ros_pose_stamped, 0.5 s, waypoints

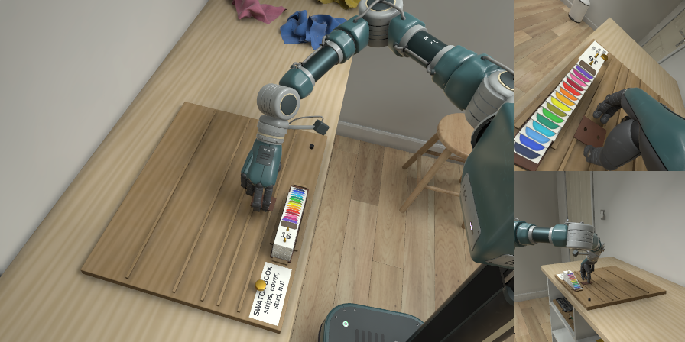R 468 -87 48, 0 0 -100, 9 100 0, 43, tips 15 18 124, 24 76 126, 6 75 125, -10 40 66, -21 39 60. Base. Camera 442 506 815, 6 -65 -75, -98 -17 7
pose: {position: {x: 0.4677, y: -0.0871, z: 0.0477}, orientation: {x: -0.046, y: -0.999, z: 0.000, w: 0.000}}
gripper: {position: 0.0428}
thumb: {thumb_x: 0.0151, thumb_y: 0.0176, thumb_z: 0.1245}
index: {index_x: 0.0237, index_y: 0.0755, index_z: 0.1257}
middle: {middle_x: 0.0065, middle_y: 0.0753, middle_z: 0.1255}
ring: {ring_x: -0.0096, ring_y: 0.0398, ring_z: 0.0658}
little: {little_x: -0.0210, little_y: 0.0387, little_z: 0.0600}
base: {forward: 0.0000, left: 0.0000, turn_left: 0.000}

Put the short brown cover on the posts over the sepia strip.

pose: {position: {x: 0.4676, y: -0.0872, z: 0.0314}, orientation: {x: -0.047, y: -0.999, z: 0.000, w: -0.001}}
gripper: {position: 0.0431}
thumb: {thumb_x: 0.0153, thumb_y: 0.0177, thumb_z: 0.1245}
index: {index_x: 0.0236, index_y: 0.0756, index_z: 0.1257}
middle: {middle_x: 0.0065, middle_y: 0.0753, middle_z: 0.1254}
ring: {ring_x: -0.0097, ring_y: 0.0399, ring_z: 0.0659}
little: {little_x: -0.0207, little_y: 0.0386, little_z: 0.0600}
